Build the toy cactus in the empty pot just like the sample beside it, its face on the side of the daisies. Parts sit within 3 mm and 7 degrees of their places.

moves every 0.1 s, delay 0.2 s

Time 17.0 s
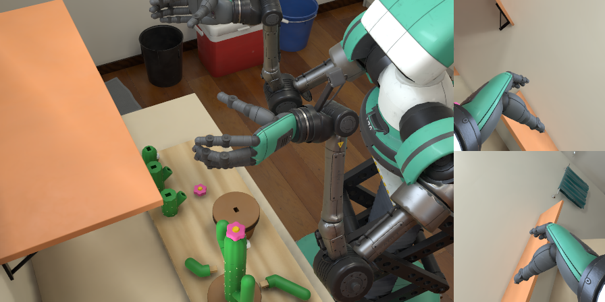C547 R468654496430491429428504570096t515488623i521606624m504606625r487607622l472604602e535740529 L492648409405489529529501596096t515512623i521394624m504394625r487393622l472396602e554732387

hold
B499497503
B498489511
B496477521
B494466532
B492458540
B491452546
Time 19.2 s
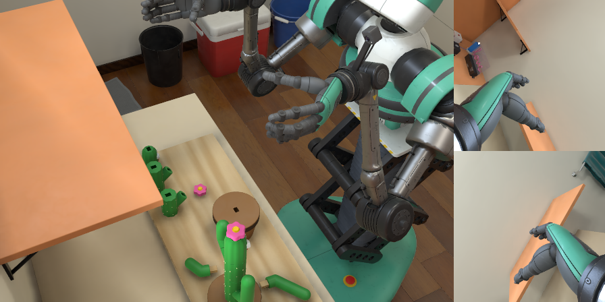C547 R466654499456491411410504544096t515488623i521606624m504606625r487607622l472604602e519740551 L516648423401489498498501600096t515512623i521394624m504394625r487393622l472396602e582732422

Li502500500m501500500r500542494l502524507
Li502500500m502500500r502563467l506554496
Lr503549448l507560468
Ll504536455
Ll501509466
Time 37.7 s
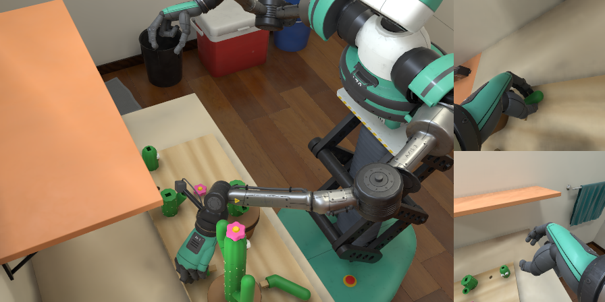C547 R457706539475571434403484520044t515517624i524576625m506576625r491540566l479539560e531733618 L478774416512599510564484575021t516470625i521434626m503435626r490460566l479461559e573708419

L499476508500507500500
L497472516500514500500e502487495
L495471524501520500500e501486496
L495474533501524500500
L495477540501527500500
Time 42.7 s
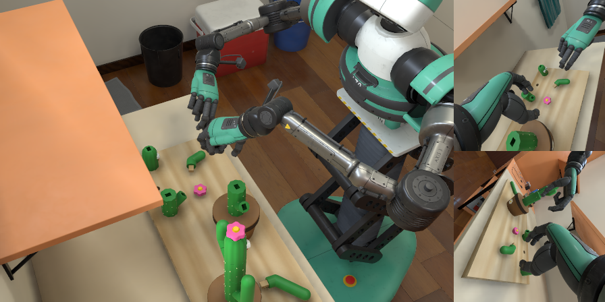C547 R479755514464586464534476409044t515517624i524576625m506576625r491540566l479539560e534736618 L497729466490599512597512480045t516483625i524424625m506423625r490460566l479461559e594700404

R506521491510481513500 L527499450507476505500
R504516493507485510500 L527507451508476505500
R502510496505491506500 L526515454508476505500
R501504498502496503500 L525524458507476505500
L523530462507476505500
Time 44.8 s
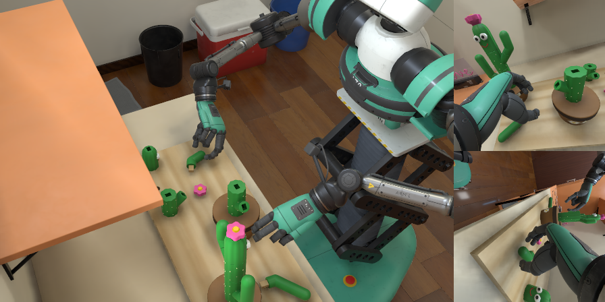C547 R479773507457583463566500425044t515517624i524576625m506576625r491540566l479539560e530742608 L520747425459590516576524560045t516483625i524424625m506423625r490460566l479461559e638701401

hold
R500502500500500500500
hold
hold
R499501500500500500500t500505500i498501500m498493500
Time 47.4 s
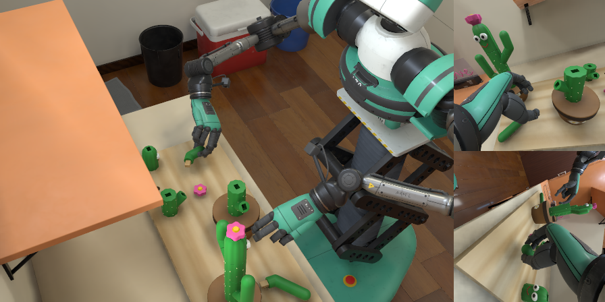C547 R478765502470589466550484415020t516531625i521567627m503565625r491540566l479539560e526742603 L520747425459590516576524560045t516483625i524424625m506423625r490460566l479461559e638701401

R500487484496517479500
R500488484496518479500
R501489484496518479500
R500489484496517479500
R501490485495517479500
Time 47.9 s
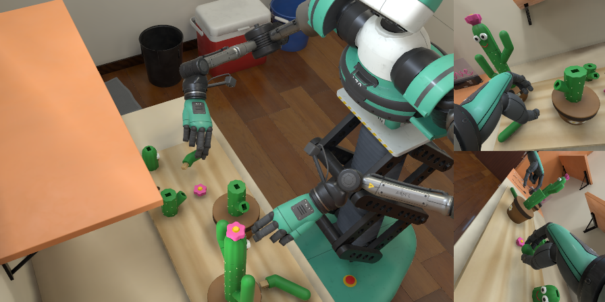C547 R478759494492593464515466407020t516531625i521567627m503565625r491540566l479539560e525744596 L520747425459590516576524560045t516483625i524424625m506423625r490460566l479461559e638701401

R501491485495518479500
R502492485496518478500
R501492485496517478500
R500492486495517479500
R500494486495518479500
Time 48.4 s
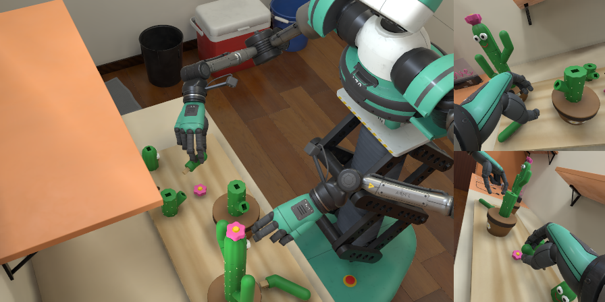C547 R480754485516588456472461412020t516531625i521567627m503565625r491540566l479539560e525747592 L520747425459590516576524560045t516483625i524424625m506423625r490460566l479461559e638701401

R501494487496518479500
R500495487496517478500
R499495488496517478500
R498497488496518478500
R498497489496518479500
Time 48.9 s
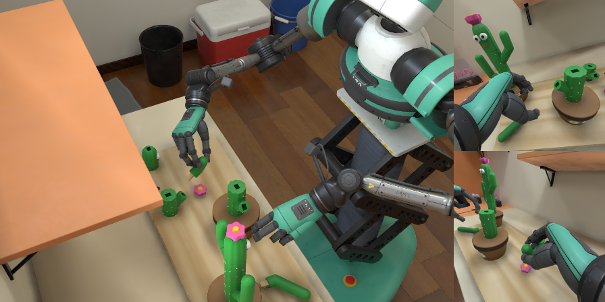C547 R480750478532574441433474430020t516531625i521567627m503565625r491540566l479539560e528751587 L520747425459590516576524560045t516483625i524424625m506423625r490460566l479461559e638701401

R497499490496516481500
R496501491497513484500
R494504492498509489500
R493506494498506493500
R493505496
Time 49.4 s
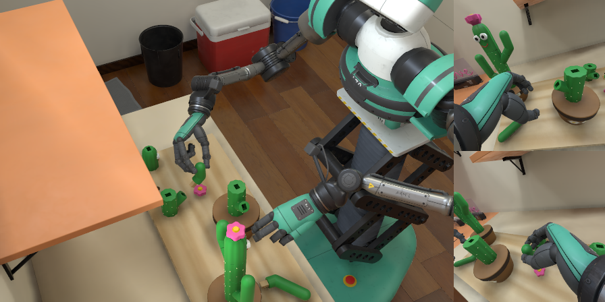C547 R478750471537557427411498454020t516531625i521567627m503565625r491540566l479539560e531754581 L520747425459590516576524560045t516483625i524424625m506423625r490460566l479461559e638701401

R495504498
R498501499
hold
hold
hold
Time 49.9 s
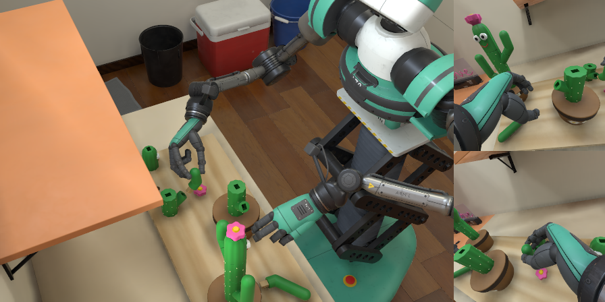C547 R476752470536556425410500456020t516531625i521567627m503565625r491540566l479539560e531755580 L520747425459590516576524560045t516483625i524424625m506423625r490460566l479461559e638701401

R500500500
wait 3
R500500499499502504500
R499501498498505507500
R499503497498505507500
R498503497499503505500
R496504498
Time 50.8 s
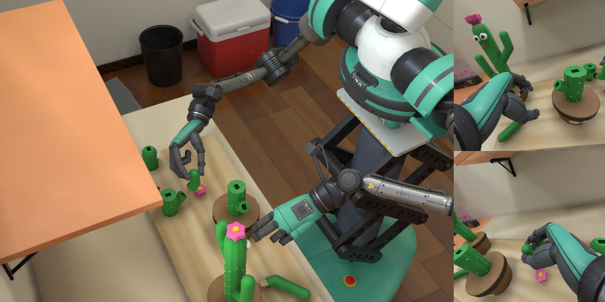C547 R476752469528556422408492461020t516531625i521567627m503565625r491540566l479539560e534756580 L520747425459590516576524560045t516483625i524424625m506423625r490460566l479461559e638701401

R495504498
R496503498
R497503499
hold
hold
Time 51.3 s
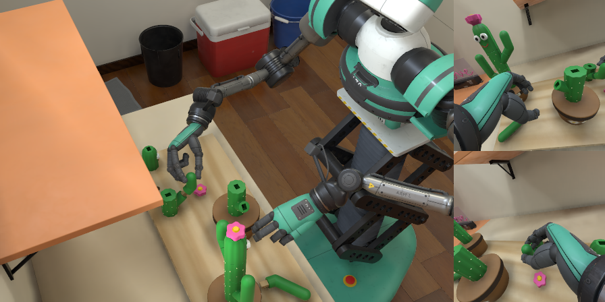C547 R474754468527557422408490462020t516531625i521567627m503565625r491540566l479539560e534756579 L520747425459590516576524560045t516483625i524424625m506423625r490460566l479461559e638701401

hold
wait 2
R498502499
R496503498
R496504497501500501500
R497503498
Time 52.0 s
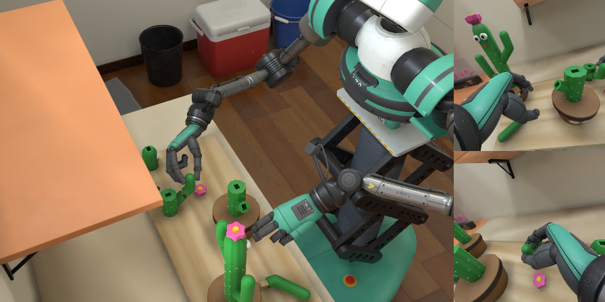C547 R473755468527557422408490462020t516531625i521567627m503565625r491540566l479539560e533756578 L520747425459590516576524560045t516483625i524424625m506423625r490460566l479461559e638701401

R498502499
hold
hold
hold
R500500500500499500500t498502499i500495499m501500500 L506506491503495500500
Rt499501500i500498500 L514512482507491500500
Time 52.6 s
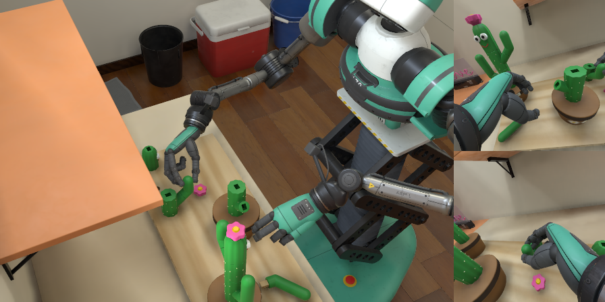C547 R472756467526558423408490461020t516531625i521567627m503565625r491540566l479539560e533756578 L520747425459590516576524560045t516483625i524424625m506423625r490460566l479461559e638701401

R500499500500500500500t501500500i500501500m499500500 L521517474510489500500
R500499501t501500500i500502500m499501500 L526520470511487500500
R500498501t500499500i499503500m499502500 L528522467512486500500
R500497502t500498500i499503500m500503500 L528522467512487500500
R498495504t499494499i500505499m500505500 L525521470511488500500
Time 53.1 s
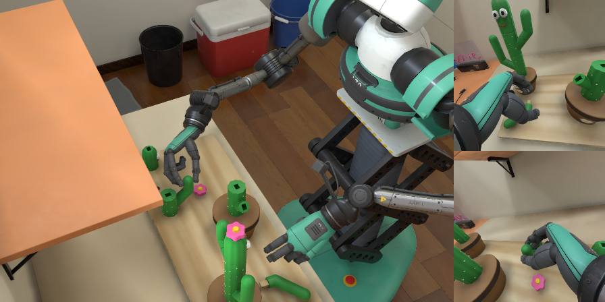C547 R472756467527558423408490461024t516529625i521569627m502567626r491540566l479539560e533756578 L530756412455587522562512578045t516483625i524424625m506423625r490460566l479461559e649697404

R496493506t499490499i502507499m502510500 L520518475509490500500
R495488510t499486499i502510499m502515500 L513514483506493499500
R495485514501499501500t500486500i502511499m503515500 L507508490503496499500
R494483516504498505500t500491500m502508500 L503504496501498500500
R495482515507497509500m501502500 L501501499
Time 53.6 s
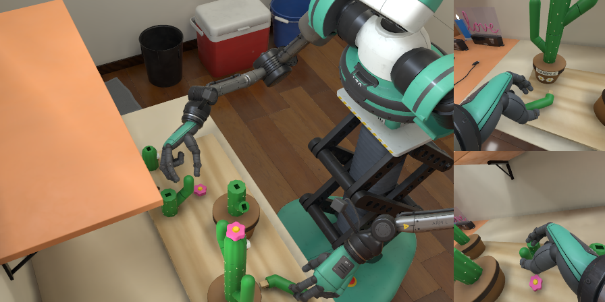C547 R470752471526558423408490461049t515516625i522579626m504581626r491540566l479539560e531754581 L539765401452583527549500587045t516483625i524424625m506423625r490460566l479461559e654693406

R497485512510496513500i501501500m501498500
R499488508511496514500
R500492505509496512500
R500495503506497508500
hold
